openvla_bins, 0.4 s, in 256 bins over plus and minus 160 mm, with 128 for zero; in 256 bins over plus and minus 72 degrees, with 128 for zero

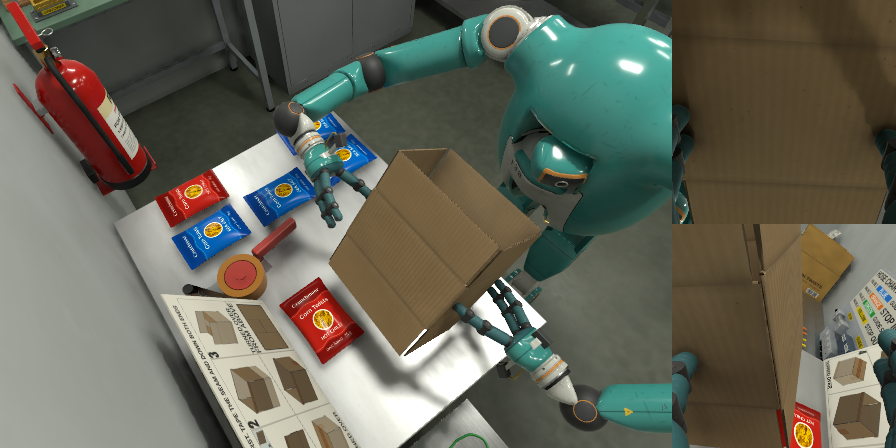R 39 -31 888, 57 80 -20, -61 25 -75, 126, tips 0 -73 147, 12 74 147, -12 74 147. L 269 140 838, -59 -69 43, -69 13 -72, 126, tips 0 76 145, 12 -75 147, -12 -74 146. Base. Camera 987, -4 -52 -86

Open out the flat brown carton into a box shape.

104 128 160 140 159 121 227 128 128 128 128 128 128 128 128 128 117 117 140 148 151 113 239 128 128 128 128 128 128 128 128 128 128 128 128
